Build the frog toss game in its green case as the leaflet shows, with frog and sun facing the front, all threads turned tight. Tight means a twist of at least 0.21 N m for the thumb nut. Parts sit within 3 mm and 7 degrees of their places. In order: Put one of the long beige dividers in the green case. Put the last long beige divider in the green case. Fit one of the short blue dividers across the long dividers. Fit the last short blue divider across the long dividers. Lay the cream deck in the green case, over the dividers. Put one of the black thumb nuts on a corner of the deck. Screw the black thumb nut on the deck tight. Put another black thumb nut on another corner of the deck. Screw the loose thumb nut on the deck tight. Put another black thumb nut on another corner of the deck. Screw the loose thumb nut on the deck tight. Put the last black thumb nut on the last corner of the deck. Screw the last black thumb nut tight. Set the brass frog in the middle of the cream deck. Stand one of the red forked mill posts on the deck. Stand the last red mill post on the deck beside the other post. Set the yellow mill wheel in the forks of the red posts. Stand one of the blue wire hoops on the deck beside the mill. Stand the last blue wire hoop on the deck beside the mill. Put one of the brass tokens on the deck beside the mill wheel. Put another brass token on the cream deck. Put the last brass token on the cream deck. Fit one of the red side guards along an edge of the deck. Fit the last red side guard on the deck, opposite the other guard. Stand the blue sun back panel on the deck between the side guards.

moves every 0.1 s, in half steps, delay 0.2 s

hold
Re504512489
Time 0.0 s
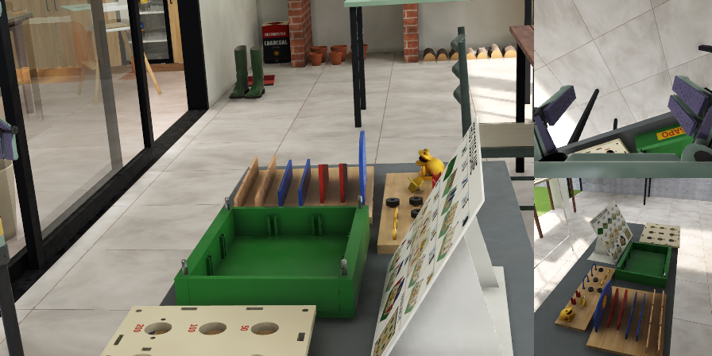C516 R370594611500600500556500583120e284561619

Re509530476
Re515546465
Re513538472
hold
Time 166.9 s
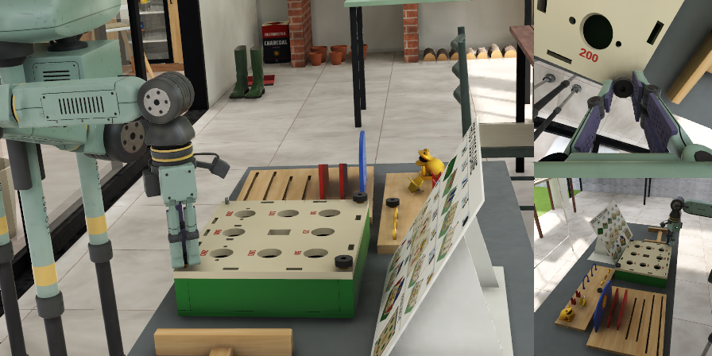C516 R457624576500600500525500403025e373569609

R500504500500610500500e499504498
R500504500500610500500e498510496
R500504500500610500500e497506499
R500504500500612500500e498500501
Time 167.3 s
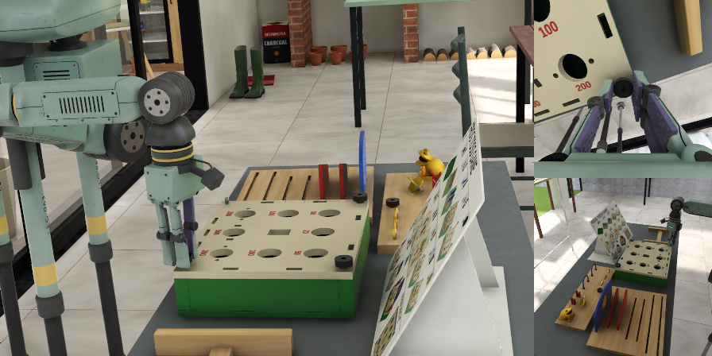C516 R457624576500600500439500420025e374568610

R500504500500612500500e497504499
R500504500500614500500
R500504500500614500500e498500501
R500504500499610498500e497506499
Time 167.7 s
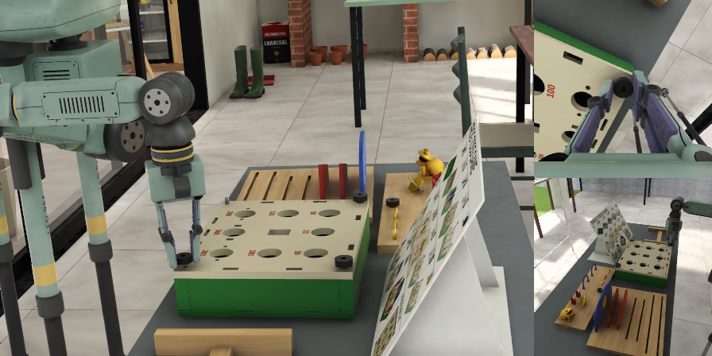C516 R457624576500600500401500487025e374568609

R500504500500612500500e498502501
R500504500500612500500e497506499
R500504500499610498500
R500504500499612498500e498502501
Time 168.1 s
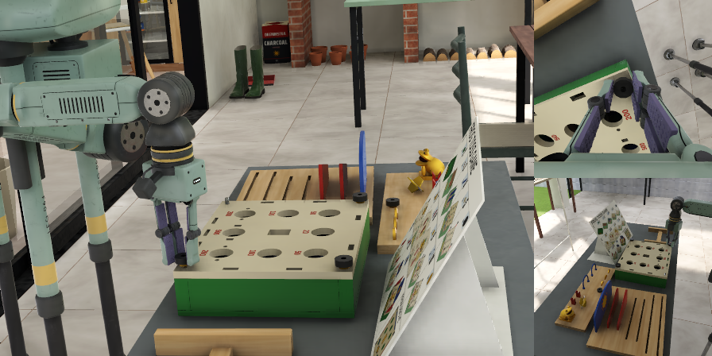C516 R457624576499600500423500563025e374568609

R500504500499606498500e497508499
R500504500499568498500
R500504500499526498500
hold
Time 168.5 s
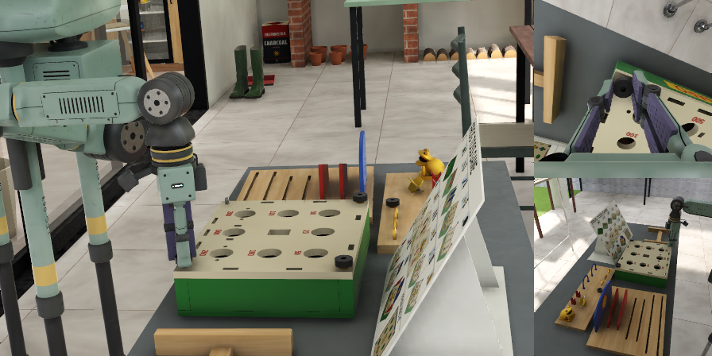C516 R457624576500600500490500599025e374568609

hold
R500504500500500500510
R500504500500500500509
hold
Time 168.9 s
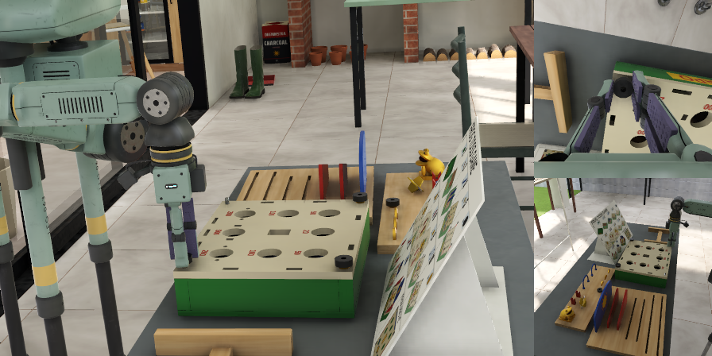C516 R457624576500600500501500600025e373568610

hold
hold
R500502500500490500500
R500504500500472500500
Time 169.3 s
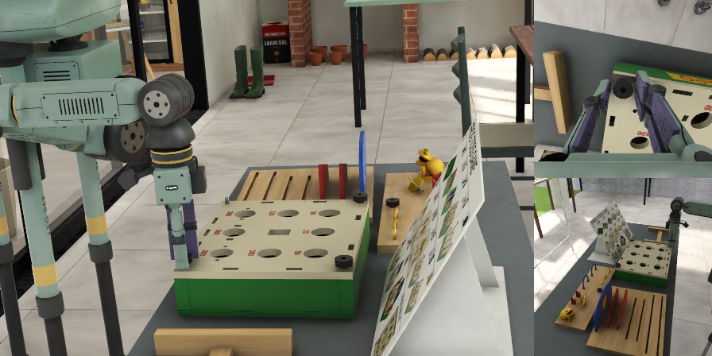C516 R457624576500600500501500600034e373568610

R500502500500440500500
R500500500500410500500
R500500500500396500500
R500500500500390500500e499536487
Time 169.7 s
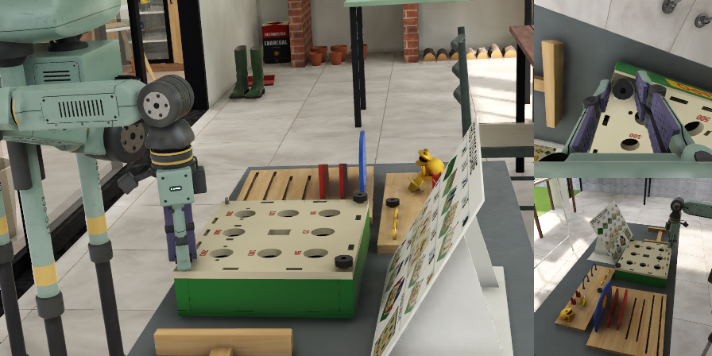C516 R457625576500600500479500598034e373570609

R500500500498390501500
R500502500498390501500
R500502500500392500500
R502500499500390500500e500500500
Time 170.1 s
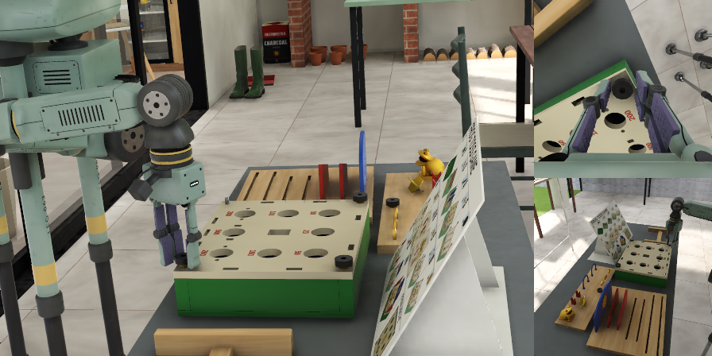C516 R457625576500600500416500555034e373577607

R500498500500392500500
R498498501500390500500e500500500
R500502500500390500500e499494503
R500500500498392501500
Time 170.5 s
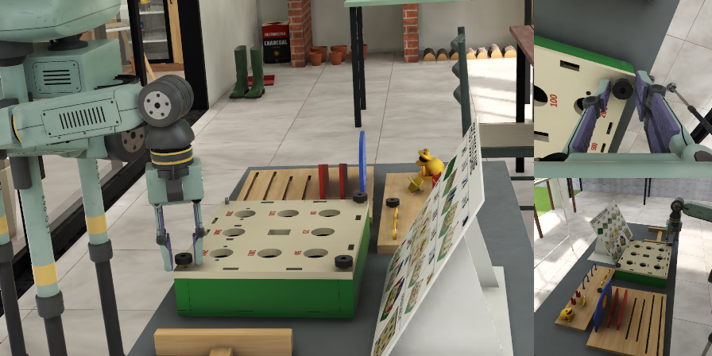C516 R457625576500600500402500481034e373579606

R500500500498390501500
R500500500500390500500e501494502
R500500500500392500500
R500498500500394500500e501506497
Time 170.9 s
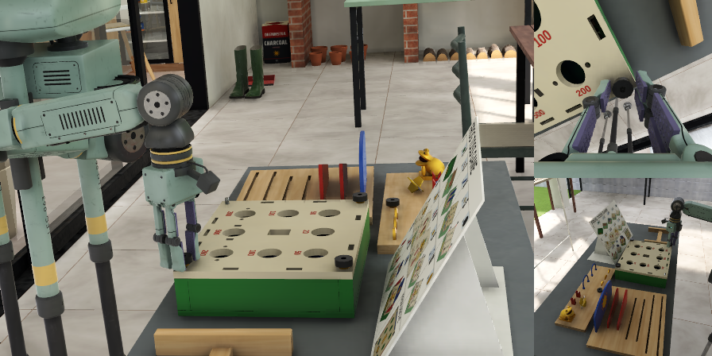C516 R457625576500600499446500416034e373580606

R503502501500392500500e501492502
R500502500500390500500
R498500501498392501500
R500500500500392500500e502500499
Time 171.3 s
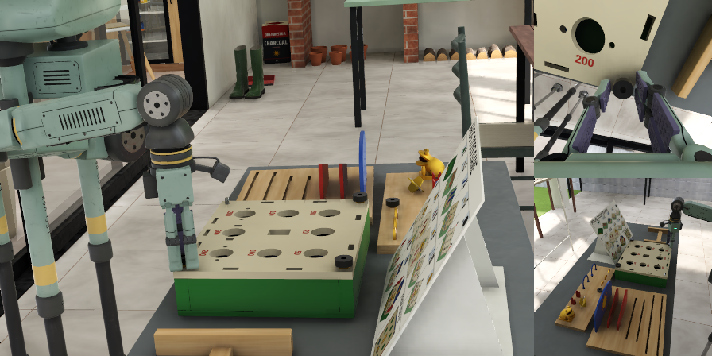C516 R457625576500600500521500402034e373579606

R500500500501392502500e502482504
R499498498500390500500
R500500500500392500500e500514496
R500502500500390500500e500498500
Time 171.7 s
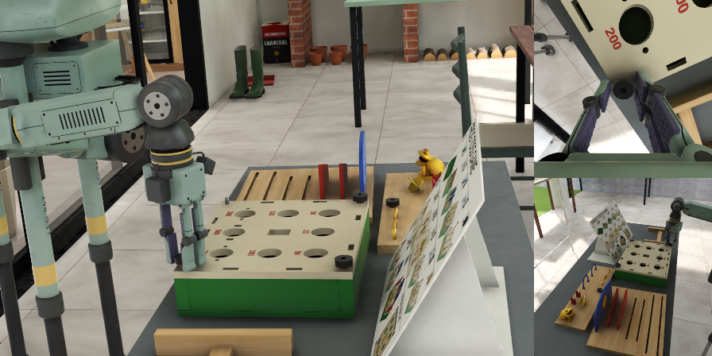C516 R457625576500600500585500447034e373578606

R500500500498392501500
R500500500498400501500
R500500500500436500500
R500500500500474500500
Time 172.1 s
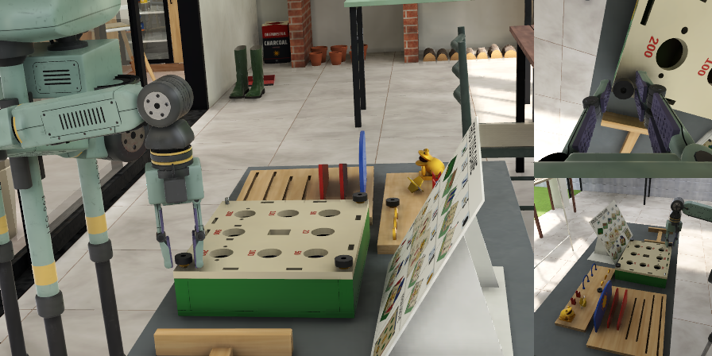C516 R457625576500600500598500522034e373579606

hold
R500500500500500500466
hold
hold
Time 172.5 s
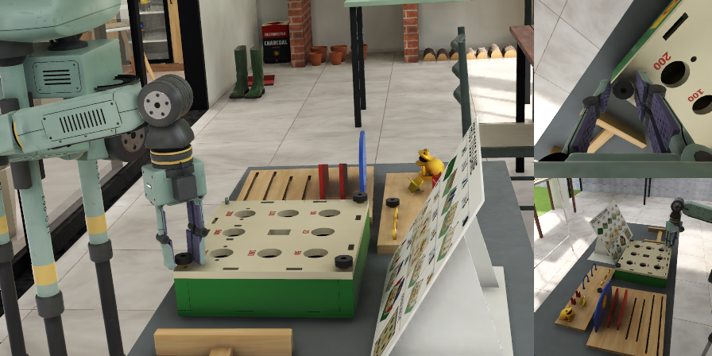C516 R457625576500600500587500550034e373582605

hold
hold
hold
hold
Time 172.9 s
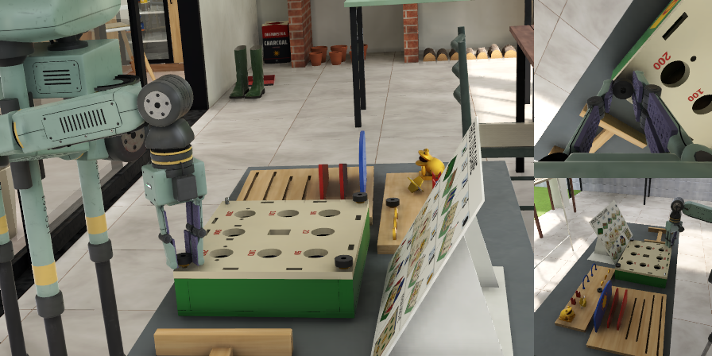C516 R457625576500600500587500549026e373582605

hold
R500500500500508500500e499492503
R500500500500546500500e498484505
R500500500500586500500
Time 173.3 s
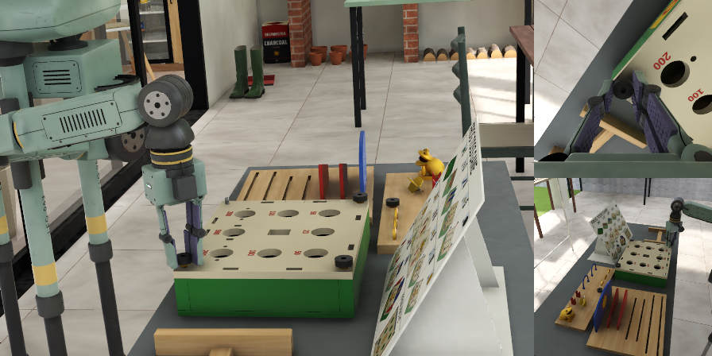C516 R457625576500600500587500549025e373581605

R500500500500608500500
R500500500500612500500
R500500500500614500500
R500500500500614500500e500462513
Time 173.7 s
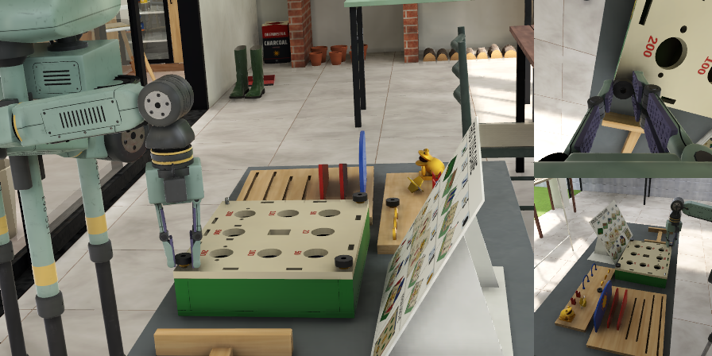C516 R457625576500600500600500501025e373577606

R500500500500610500500
R500500500500610500500
R499500498499610498500e497494503
R499500498499610498500
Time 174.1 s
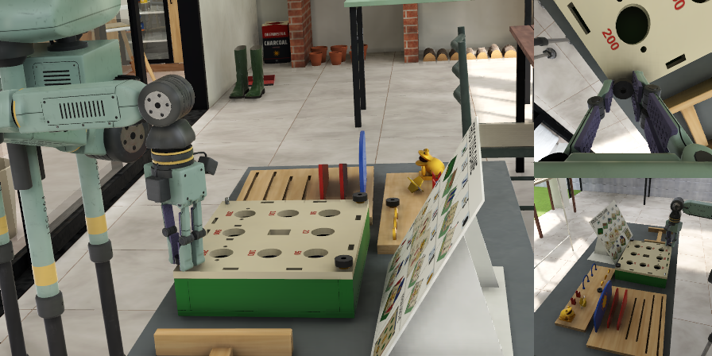C516 R457625576500600500569500427025e373570609

R500500500500612500500e497504499
R500500500500612500500e499506498
R500500500500612500500
R498500501500614500500e500500500
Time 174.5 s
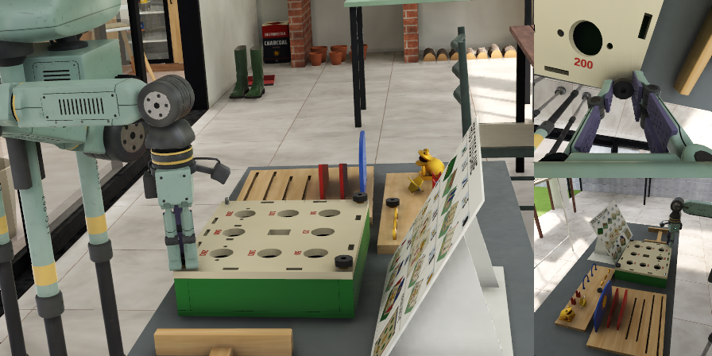C516 R457625576500600500496500400025e373568610

R498500501500612500500
R498500501500612500500e499506498
R498500501500612500500e499508498
R498498501502610499500e500502500
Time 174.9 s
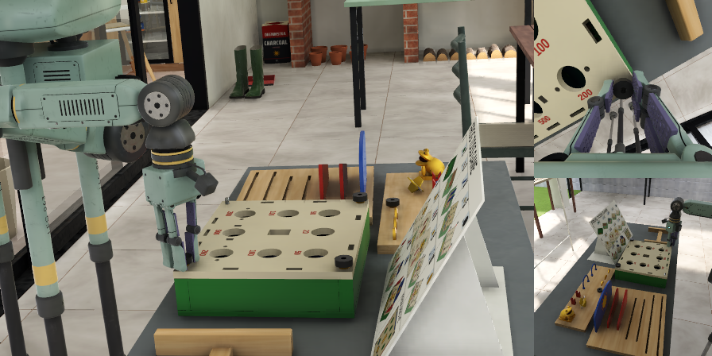C516 R457625576500600500431500427025e373568610

R498498501502612499500e499504498
R498498501500612500500
R498498501500610500500e498498501
R498498501500614500500e497506499
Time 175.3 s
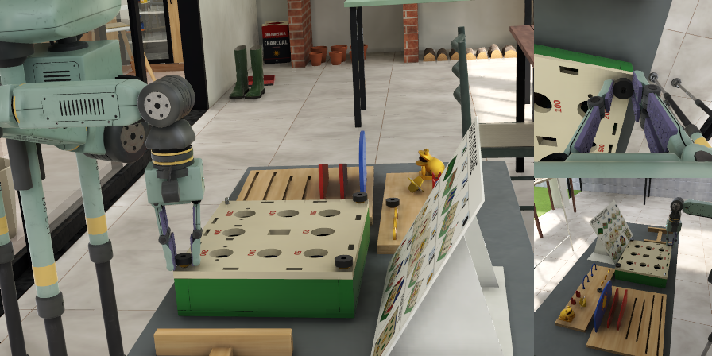C516 R457625576500600500400500510025e373569609

R498498501500612500500
R498498501500612500500e498500501
R498498501499610498500
R498498501499602498500e499498503
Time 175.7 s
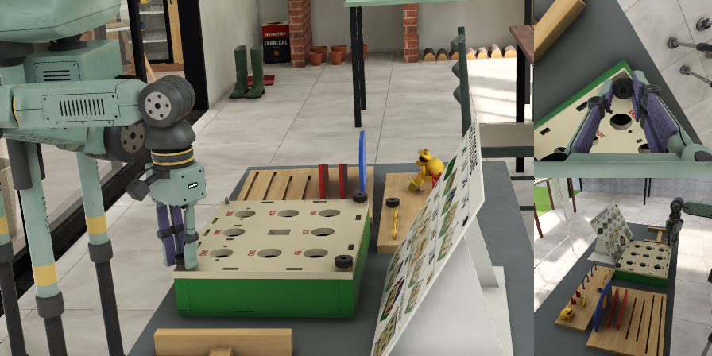C516 R457625576500600500431500572025e374568610

R498498501500566500500
R500498500500526500500
hold
hold
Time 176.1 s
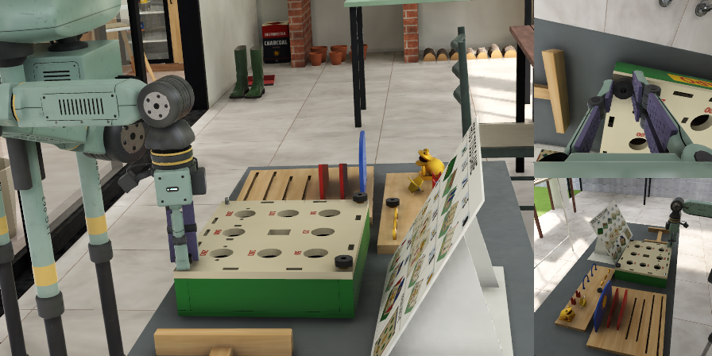C516 R457625576500600500502500600025e373568610

hold
hold
R498496501
hold
hold
R500496500500500500510
R500496500500500500509
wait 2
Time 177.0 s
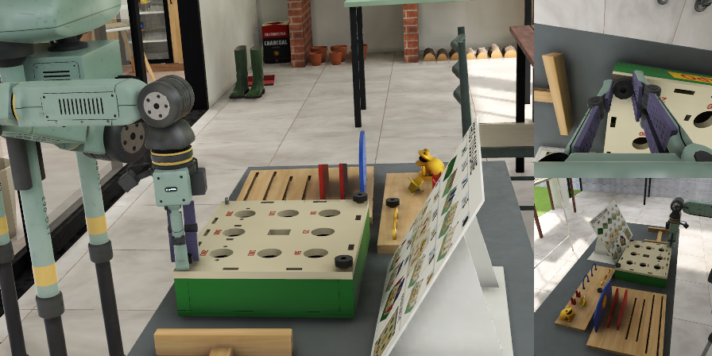C516 R457625576500600500504500600027e373567610

R500502500500476500500
R501500502500432500500e498526490
R501500502500400500500
R500500500500388500500
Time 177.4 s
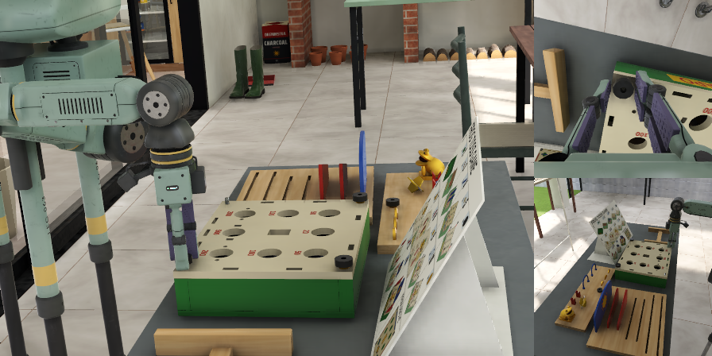C516 R457624576500600500491500600034e373568610

R500500500500386500500
R500500500498386501500
R500502500498386501500
R500502500500386500500
